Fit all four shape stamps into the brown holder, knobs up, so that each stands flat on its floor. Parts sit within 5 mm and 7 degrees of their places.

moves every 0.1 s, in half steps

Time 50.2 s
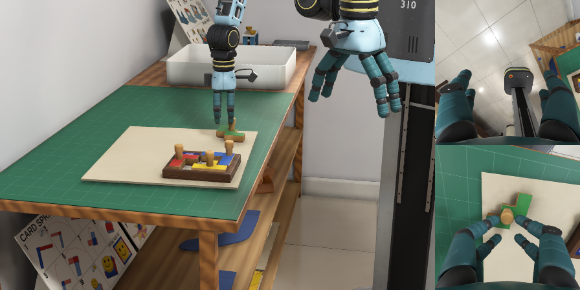C520 R502636685500600500496500400022t519481631i519519631m481519631r481482631e528512708 L554572509500600500428500569112t519566631i519434631m481434631r481566631e629529521

Rt500504500i500496500m500496500r500504500
R503502500t500504500i500496500m500496500r500504500
Rt500499500i500501500m500496500r500504500
Rm500496500r500504500
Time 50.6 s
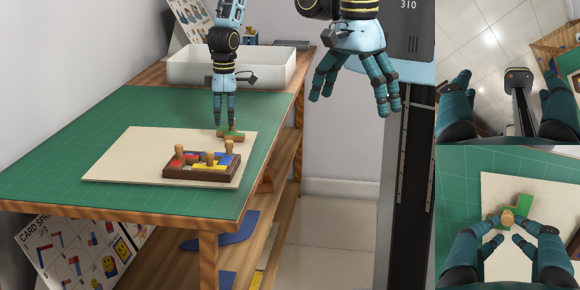C520 R503637685500600500496500400019t519483631i519518631m481515631r481487631e528513708 L555572509500600500428500569112t519566631i519434631m481434631r481566631e629529521

Rm500496500r500504500
Rm500496500r500504500
Rm500501500r500504500
Rr500505500
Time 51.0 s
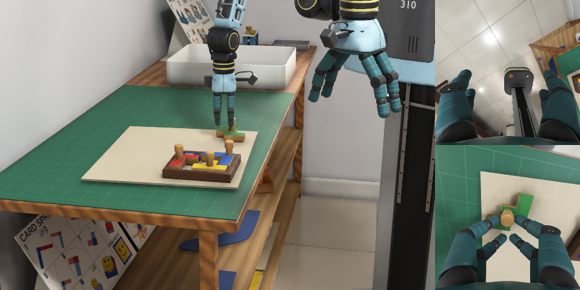C520 R502637685500600500496500400021t519482631i519519631m481511631r481492631e527513708 L554572509500600500428500569112t519566631i519434631m481434631r481566631e629529521

Rm500500501r500503500
Rt500506498i500490497m500490496r500508496
Rt500504500i500496500m500496500r500502500
Rt500499501i500501501m500496501
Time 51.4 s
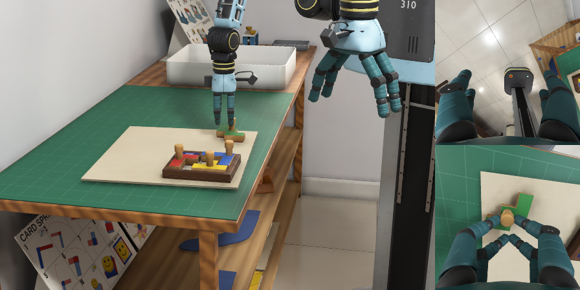C520 R502637685500600500496500400018t519483631i519517631m481509630r481496630e527513708 L554572509500600500428500569112t519566631i519434631m481434631r481566631e629529521

Rm500497501
R503494500t500499500i500501500m500495500
R503484500t500506498i500492498m500493497r500507497
R503466500t500512496i500483494m500485492r500516492
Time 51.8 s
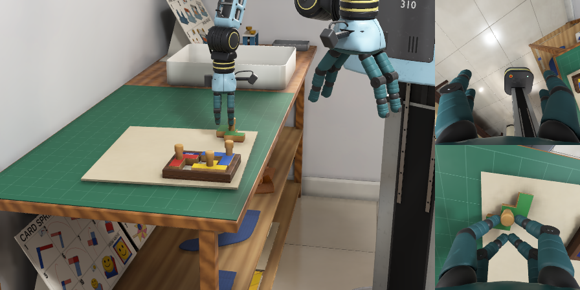C520 R502636686500600500496500400019t519482631i519518631m481508632r481494631e528512708 L554572509500600500428500569112t519566631i519434631m481434631r481566631e629529521

R502444499t500517493i500475489m500478486r500524486
R502426499i500476488m500478486
R503414500t500516493i500475488
R504422499t500515494m500478487r500523486e581478520
